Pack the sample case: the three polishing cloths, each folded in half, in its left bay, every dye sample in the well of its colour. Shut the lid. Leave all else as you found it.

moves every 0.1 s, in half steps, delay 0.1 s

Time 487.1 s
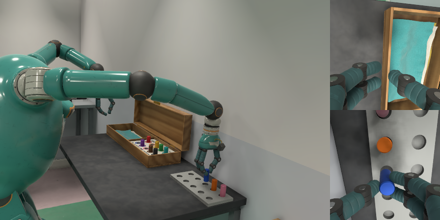C511 R544608519500600500412500452011t500486645i512514647m488513646e479528489 L422588655522597512585475547008t500513645i512487647m488488647e344508675

R498468502
R493472507
R489468511
R479460522
R468458534
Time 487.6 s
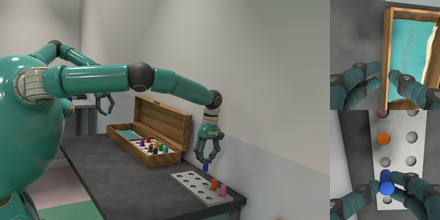C511 R541599522500600500412500452010t500486645i512514647m488513646e477521487 L422588655522597512585475547008t500513645i512487647m488488647e344508675

R458468545
R454484549
R454496551
R453500553
R453500555500500502500
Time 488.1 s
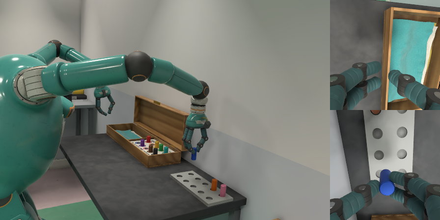C511 R529595535501600500412501452010t500486645i512514647m488513646e476514487 L422588655522597512585475547008t500513645i512487647m488488647e344508675

R453500555
R455500557e497484526
R457500555
R457500555
R457502557
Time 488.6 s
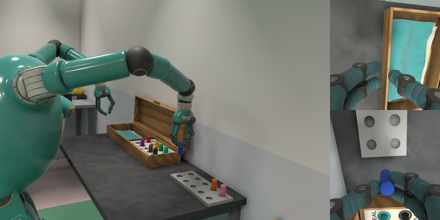C511 R517595550500600500412500452010t500486645i512514647m488513646e475510494 L422588655522597512585475547008t500513645i512487647m488488647e344508675

R457500557
R459500558
R459500558
R461500560
R461500560
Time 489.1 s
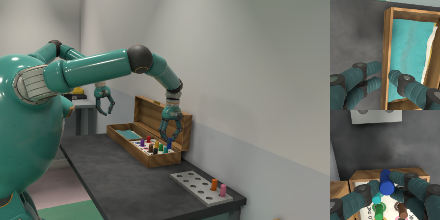C511 R506595566500600500412500452010t500486645i512514647m488513646e475509504 L422588655522597513585475547008t500513645i512487647m488488647e344508675

R461500558
R461500558e490494549
R461500558
R459500558
R459500558
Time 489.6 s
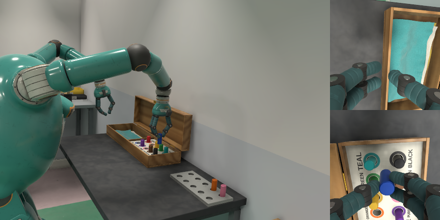C511 R495595582500600500412500452010t500486645i512514647m488513646e472509516 L422588655522597513585475547008t500513645i512487647m488488647e344508675

R459500558
R457500557
R457500555
R457500555
R455500555
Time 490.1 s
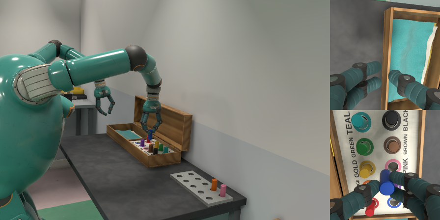C511 R484595597500600500412500452010t500486645i512514647m488513646e468510529 L422588655522597513585475547008t500513645i512487647m488488647e344508675

R453500555
R455506553
R458518551
R465530540
R477538527
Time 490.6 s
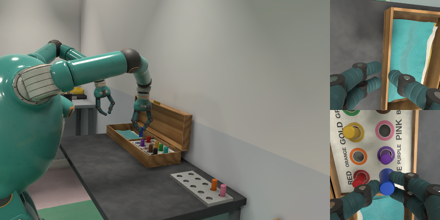C511 R472599611500600500412500452010t500486645i512514647m488513646e462514541 L422588655522597513585475547008t500513645i512487647m488488647e344508675

R490536515
R495530505
R500518502
hold
hold
